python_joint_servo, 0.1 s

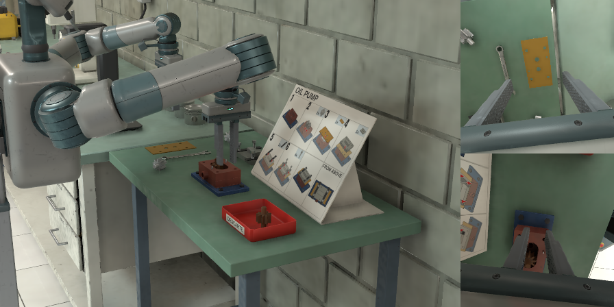R joints 110 22 -110 108 -75 74 -11, 543 -56 97, 0 0 -100, -100 -3 0, 30. L joints 91 63 -75 109 96 -105 -131, 539 391 157, 0 0 -100, -3 100 0, 96. Torso joints 648. Camera -258 -1834 756, 40 86 -31, 91 -42 0
right.servo_j([1.919, 0.384, -1.913, 1.885, -1.317, 1.287, -0.192])
right.gripper.move(0.030)
left.servo_j([1.596, 1.099, -1.316, 1.909, 1.674, -1.827, -2.288])
left.gripper.move(0.096)
torso.move(0.648)

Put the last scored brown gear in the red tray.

right.servo_j([1.898, 0.246, -1.888, 1.781, -1.299, 1.283, -0.155])
left.servo_j([1.597, 1.099, -1.315, 1.909, 1.675, -1.828, -2.288])
torso.move(0.647)
